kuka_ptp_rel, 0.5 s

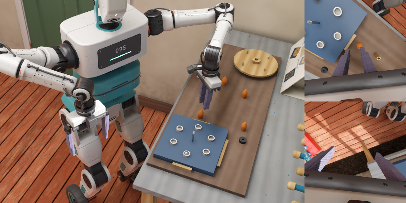R joints -22 128 28 125 120 -72 47, 350 -280 180, 0 0 -100, 0 100 0, 128. L joints 103 60 -99 118 -83 88 -49, 397 256 120, 0 -1 -100, -96 27 -1, 32. Torso joints 362. Base. Camera 1240 -733 1312, -56 47 -68, 61 79 4

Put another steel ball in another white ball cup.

L: PTP_REL {A1 -0.93, A2 24.24, A3 0.33, A4 12.00, A5 -3.74, A6 2.87, A7 -11.69}
